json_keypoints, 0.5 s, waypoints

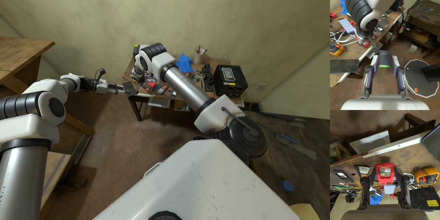R 711 -314 64, 15 -31 -94, 89 46 -1, 49. L 649 -111 230, -25 -78 -57, -96 25 8, 33. Camera 114 -43 739, 43 -32 -84, -60 -80 0
{"right": {"points": [693.1, -276.5, 176.6, 680.1, -329.7, 64.3, 741.6, -298.0, 63.6]}, "left": {"points": [678.8, -17.2, 298.2, 623.3, -104.4, 231.7, 674.2, -117.7, 227.6]}}

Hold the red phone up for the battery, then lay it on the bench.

{"right": {"points": [674.3, -267.2, 227.6, 671.1, -310.2, 111.8, 696.3, -256.7, 106.4]}, "left": {"points": [678.4, -17.1, 298.5, 638.7, -108.3, 230.7, 658.4, -113.5, 229.1]}}
